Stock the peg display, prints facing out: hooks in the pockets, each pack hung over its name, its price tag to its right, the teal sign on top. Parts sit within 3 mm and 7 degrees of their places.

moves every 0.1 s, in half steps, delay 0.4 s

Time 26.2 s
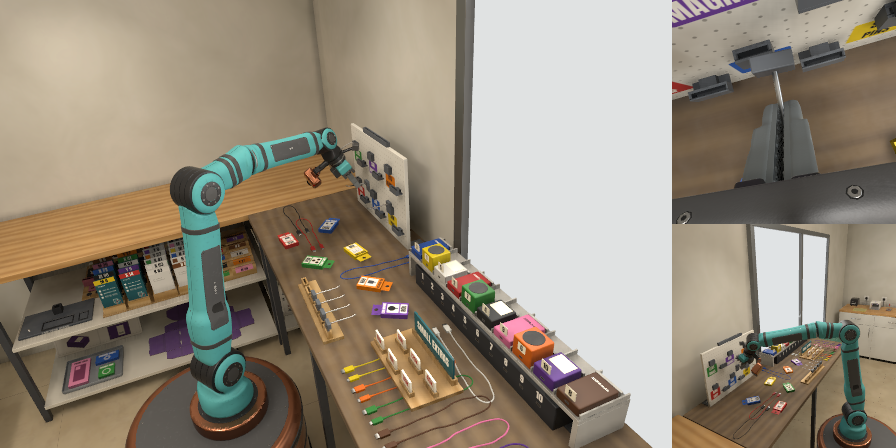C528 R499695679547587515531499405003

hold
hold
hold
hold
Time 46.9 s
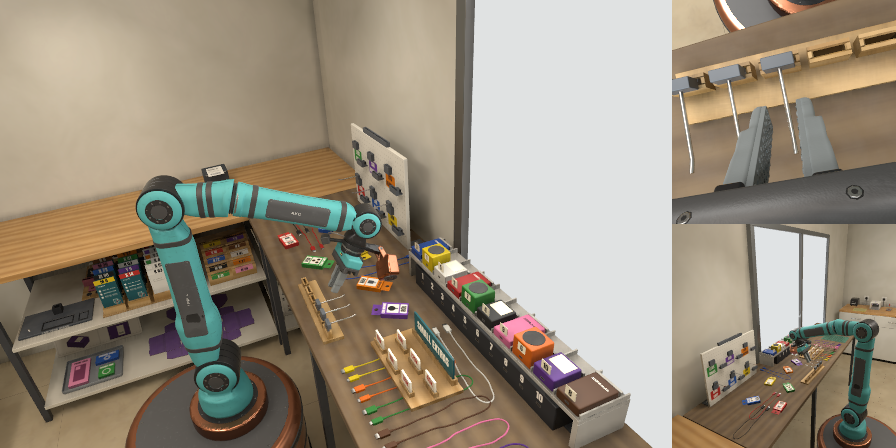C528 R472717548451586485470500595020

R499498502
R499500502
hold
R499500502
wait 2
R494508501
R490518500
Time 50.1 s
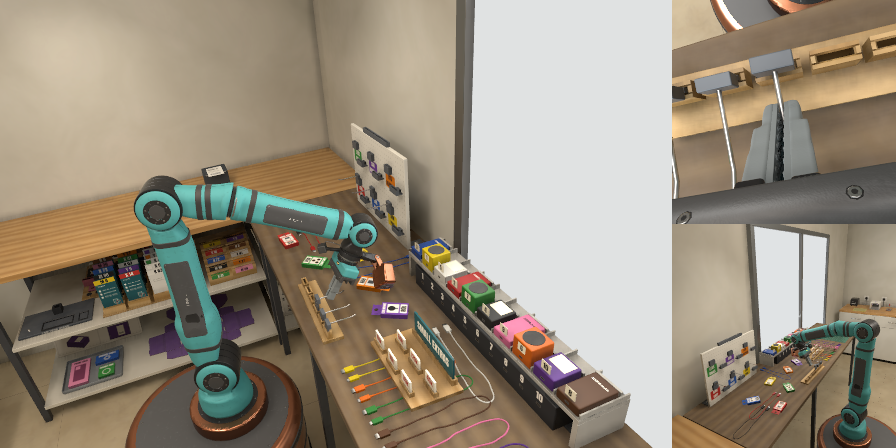C528 R469722547451586485470500595003

R595436533500448500500
R593432544500432500500
R582432548498422499500
R570436554498418499500
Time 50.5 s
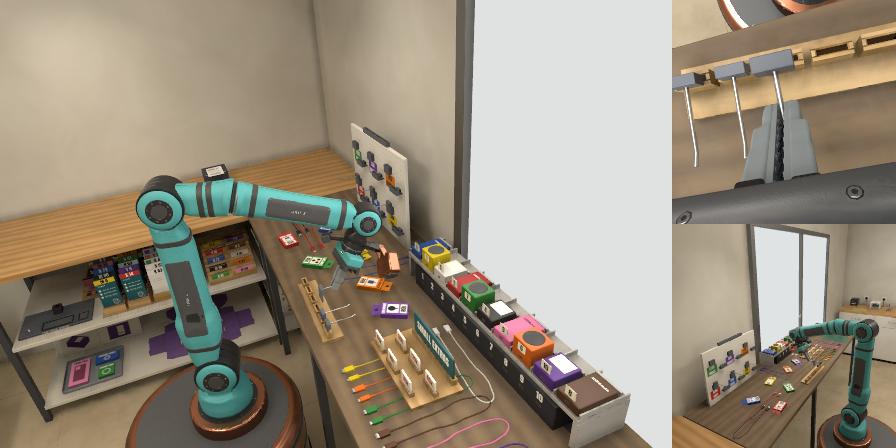C528 R474715548452586483467500594003

R562438558500414500500
R555440563500414500500
R551442568500414500500
R546442571501414498500
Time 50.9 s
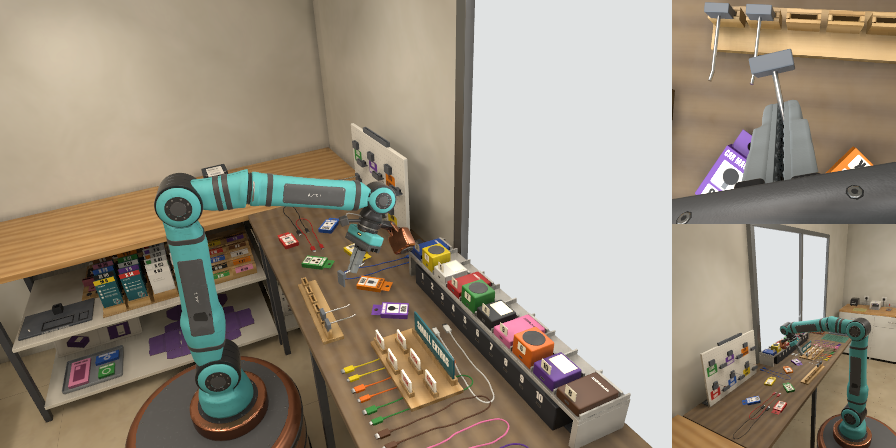C528 R489705554460586469438500579003

R541442575501414498500
R536442578501412498500
R532444583500412500500
R528446585500414500500
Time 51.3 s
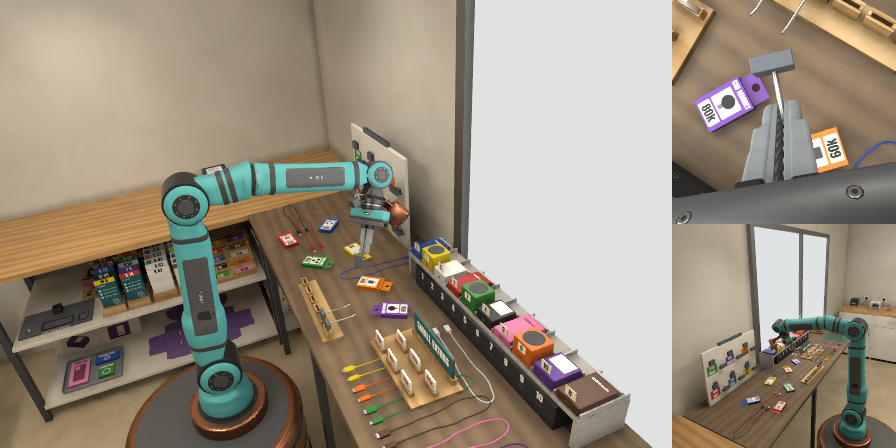C528 R499695564479586454409500542003

R525446588500414500500
R521446590501414498500
R517446592501412498500
R516446593501414498500
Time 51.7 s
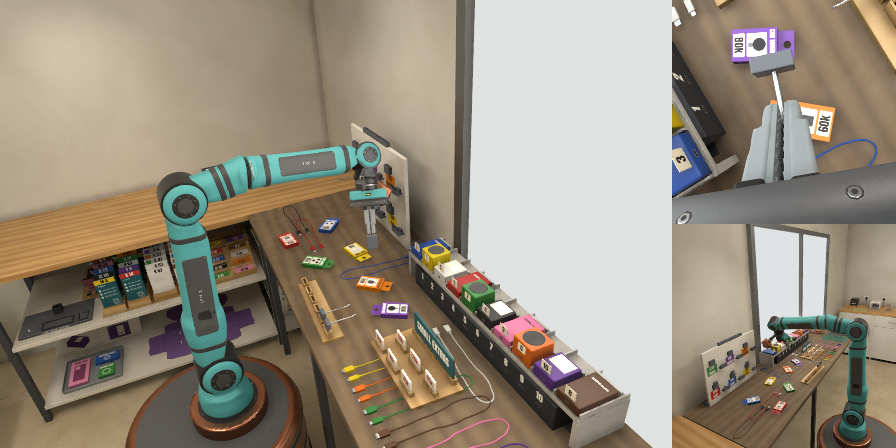C528 R506686576503586450400500494003

R514448597502414501500
R511450597502414501500
R508452597500412500500
R504452599501412498500
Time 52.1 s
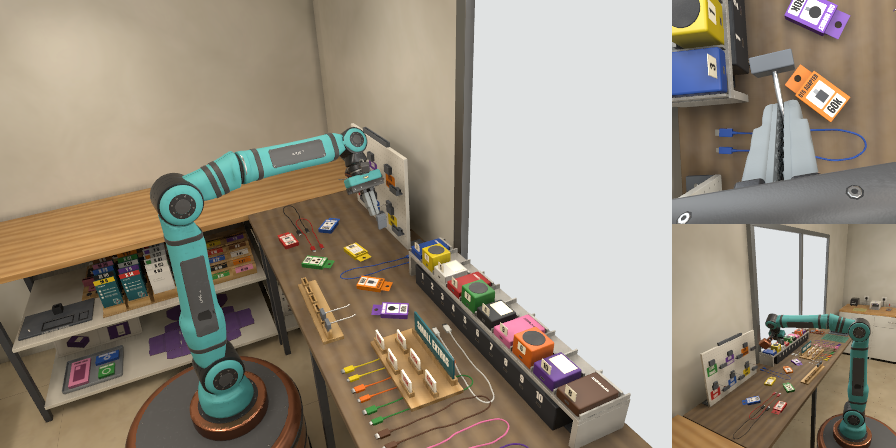C528 R510678590526586457414500449003

R503452601501412498500
R502454602502414501500
R501454607502414501500
R500454614502418501500
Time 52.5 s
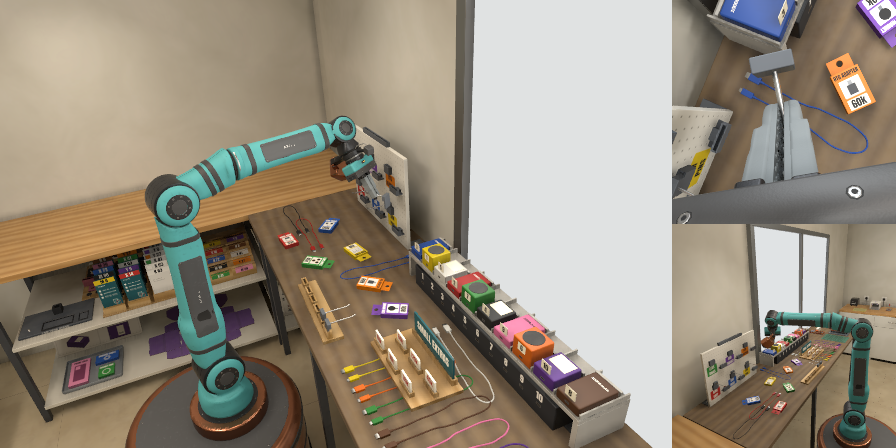C528 R512670606542587474448500415003

R500452621501424498500
R501456620501440498500
R505464610501458498500
R512478583500476500500
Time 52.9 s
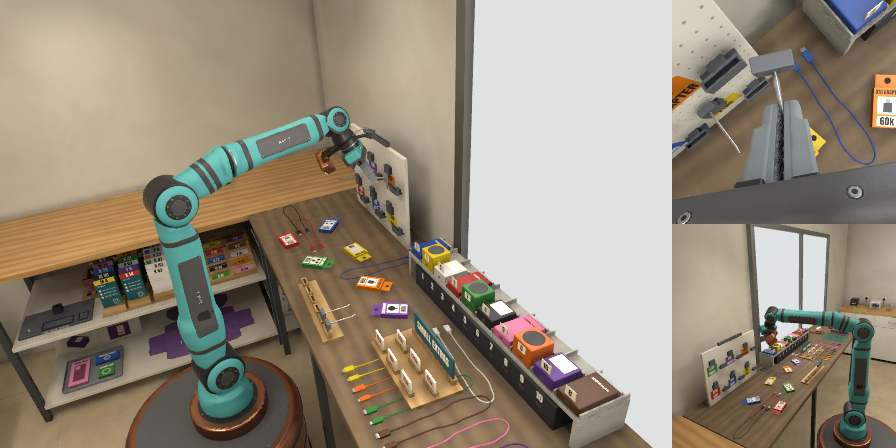C528 R512663623549587496493500400003

R516492555502488501500
R511498529
hold
hold
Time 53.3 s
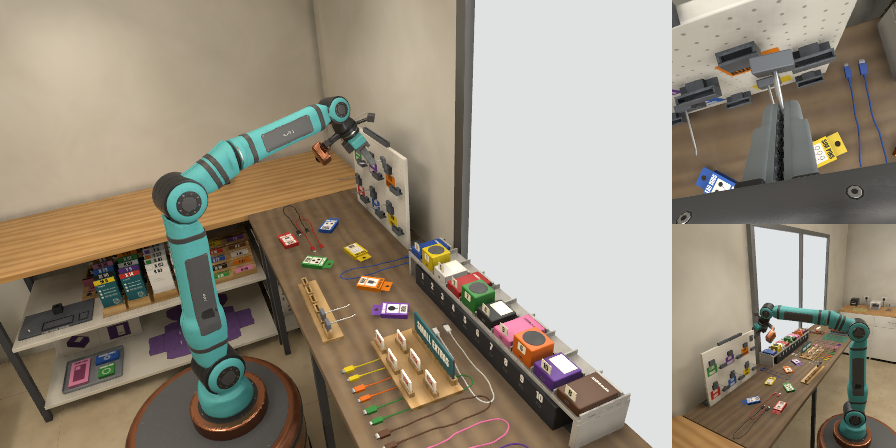C528 R513657642548587514529500404003

R500498497501500498500
R500498497
hold
hold
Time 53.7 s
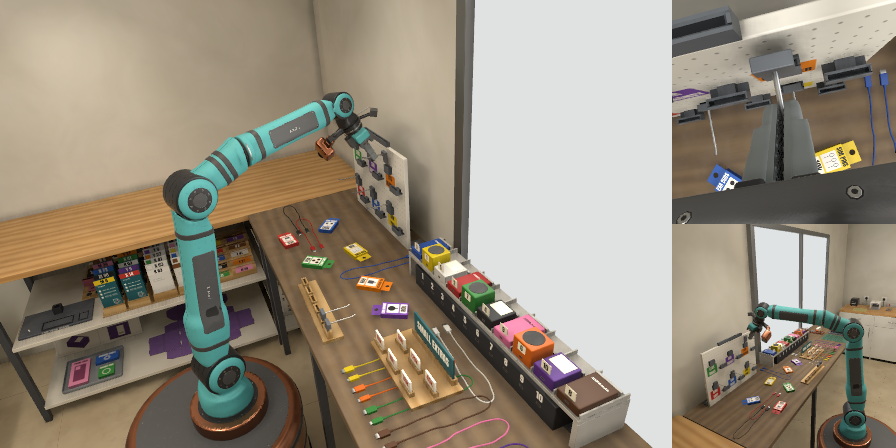C528 R515656649546587517534500406003

hold
hold
R498496496
hold
hold
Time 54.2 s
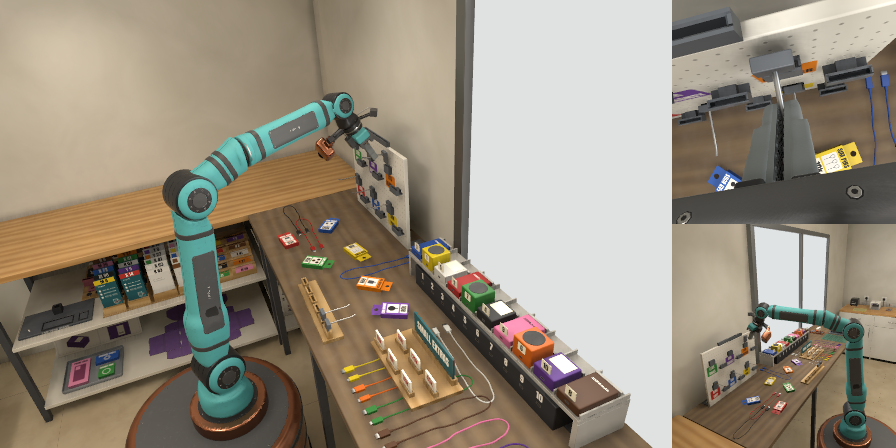C528 R515656649547587518534501406003

R504502498497498500500
R508508499493498502500
R508516499
R506522499
R501526498
R498528499
R497530498
R497526498
